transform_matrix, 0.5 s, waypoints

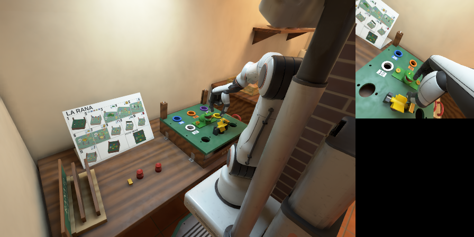R 388 -233 221, 0 2 -100, 100 -4 0, 28, tips 22 32 176, 22 101 178, 9 61 102, -14 57 89, -31 57 80. Base. Camera -142 527 705, 64 -56 -52, -63 -77 5
matrix: 0.036 0.999 -0.004 0.388 0.999 -0.036 0.018 -0.233 0.018 -0.005 -1.000 0.221; gripper: 0.028; thumb: 0.022 0.032 0.176; index: 0.022 0.101 0.178; middle: 0.009 0.061 0.102; ring: -0.014 0.057 0.089; little: -0.031 0.057 0.080
base: 0.000 0.000 0.000

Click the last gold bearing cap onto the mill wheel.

matrix: 0.050 0.999 0.005 0.520 0.999 -0.050 -0.017 -0.084 -0.017 0.006 -1.000 0.216; gripper: 0.027; thumb: 0.021 0.032 0.176; index: 0.021 0.100 0.178; middle: 0.009 0.062 0.105; ring: -0.014 0.057 0.093; little: -0.030 0.055 0.085
